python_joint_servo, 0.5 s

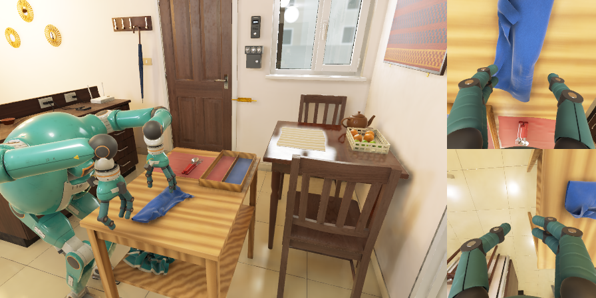R joints 131 77 -86 87 106 -94 -50, 576 -281 879, -1 0 -100, 1 100 0, 35, tips 0 -27 146, 12 25 146, -12 25 146. L joints 129 37 -75 78 -84 94 -111, 561 -15 839, 3 0 -100, -100 1 -3, 87, tips 0 56 151, 12 -48 153, -12 -49 153. Torso joints 293. Base. Camera 1064 -749 1356, -28 88 -39, 95 30 -1
right.servo_j([2.289, 1.339, -1.494, 1.524, 1.845, -1.637, -0.875])
right.gripper.move(0.035)
right.move_thumb(0.000, -0.027, 0.146)
right.move_index(0.012, 0.025, 0.146)
right.move_middle(-0.012, 0.025, 0.146)
left.servo_j([2.243, 0.644, -1.313, 1.357, -1.458, 1.637, -1.936])
left.gripper.move(0.087)
left.move_thumb(0.000, 0.056, 0.151)
left.move_index(0.012, -0.048, 0.153)
left.move_middle(-0.012, -0.049, 0.153)
torso.move(0.293)
base.move(0.000, 0.000, 0.000)

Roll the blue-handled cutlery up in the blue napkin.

right.move_index(0.012, 0.026, 0.147)
right.move_middle(-0.012, 0.026, 0.147)
left.gripper.move(0.126)
left.move_thumb(0.000, 0.075, 0.146)
left.move_index(0.012, -0.074, 0.147)
left.move_middle(-0.012, -0.074, 0.147)
